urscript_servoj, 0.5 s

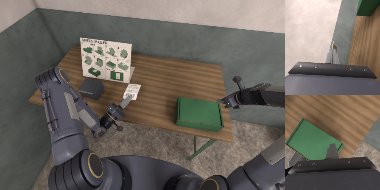R joints 21 33 -6 98 23 30 -85, 529 -326 946, 38 30 -87, 61 -79 -1, 0. L joints 32 69 -3 120 -71 -98 -113, 455 158 954, 80 -55 24, 18 -16 -97, 0. Torso joints 578. Base. Head 10 54. Camera 45 12 1582, 58 10 -81, 17 -98 0
servoj([0.3607, 0.5810, -0.0967, 1.7079, 0.4060, 0.5247, -1.4750]) # right
rq_move(255) # right
servoj([0.5596, 1.2059, -0.0574, 2.1017, -1.2465, -1.7148, -1.9651]) # left
rq_move(254) # left
set_torso([0.578])
set_base([0.000, 0.000, 0.0000])
set_head([0.1751, 0.9437])

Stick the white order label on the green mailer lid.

servoj([0.4150, 0.5847, -0.0666, 1.6860, 0.4180, 0.5488, -1.5425]) # right
rq_move(253) # right
servoj([0.4203, 1.5111, 0.2338, 2.0666, -1.0915, -1.7093, -2.3012]) # left
set_torso([0.577])
set_base([0.000, 0.000, -0.0003])
